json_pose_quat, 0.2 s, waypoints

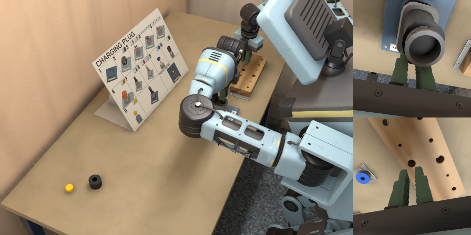R 479 -295 88, -1 -1 -100, -98 19 1, 11. L 445 -16 121, 1 0 -100, 11 -99 0, 13. Base. Camera 42 989 1091, 36 -60 -71, -86 -52 0
{"right": {"position": [0.479, -0.295, 0.088], "rotation": [0.005, 0.637, -0.771, 0.000], "gripper": 0.011}, "left": {"position": [0.445, -0.016, 0.121], "rotation": [0.001, 0.998, 0.056, 0.003], "gripper": 0.013}, "base": [0.000, 0.000, 0.000]}

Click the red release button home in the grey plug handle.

{"right": {"position": [0.479, -0.296, 0.088]}, "left": {"position": [0.445, -0.016, 0.112], "gripper": 0.000}}
